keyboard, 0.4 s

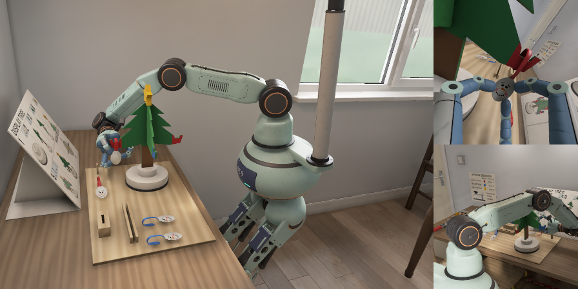R -296 487 969, 40 13 -90, -91 1 -41, 33, tips 0 -26 133, 20 12 132, -21 12 132. Base. Camera 1372, 4 39 92, 100 -9 0

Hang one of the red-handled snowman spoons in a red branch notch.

> d2 f9 s4 k6 l2 x15
